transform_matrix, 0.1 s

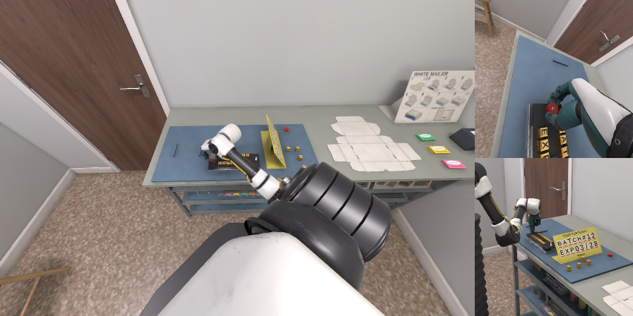R 462 -304 919, -1 1 -100, 96 29 -1, 18, tips 16 31 124, 24 62 125, 6 66 125, -9 40 58, -21 39 53. Base. Head -46 53. Camera 42 -58 1548, 42 -43 -80, -72 -70 0
matrix: -0.295 0.955 -0.008 0.462 0.955 0.295 0.007 -0.304 0.009 -0.005 -1.000 0.919; gripper: 0.018; thumb: 0.016 0.031 0.124; index: 0.024 0.062 0.125; middle: 0.006 0.066 0.125; ring: -0.009 0.040 0.058; little: -0.021 0.039 0.053
base: 0.000 0.000 0.000
head: -0.800 0.921

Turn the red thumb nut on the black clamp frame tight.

matrix: 0.212 0.977 -0.005 0.464 0.977 -0.212 0.006 -0.305 0.005 -0.006 -1.000 0.920; gripper: 0.003; thumb: 0.018 0.061 0.111; index: 0.021 0.048 0.120; middle: 0.006 0.052 0.119; ring: -0.010 0.041 0.057; little: -0.021 0.040 0.052
